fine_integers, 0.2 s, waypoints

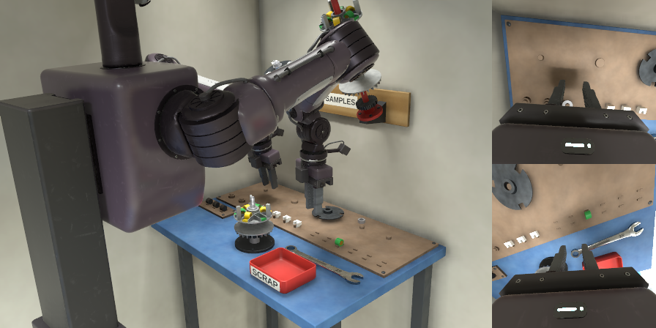R 519 -74 966, -1 0 -100, -37 -93 0, 30. L 663 213 923, 21 -3 -98, -12 -99 0, 34. Base. Camera -411 -786 1472, 66 68 -31, 70 -71 -5
51872,-7447,96606,30821,-5993,-104,2983,66283,21271,92337,31053,-1926,3357,3396,0,0,0

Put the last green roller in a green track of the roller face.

53730,-11174,94484,31195,-3612,-53,2983,66303,21187,92360,31049,-1928,3352,3396,-8,8,2
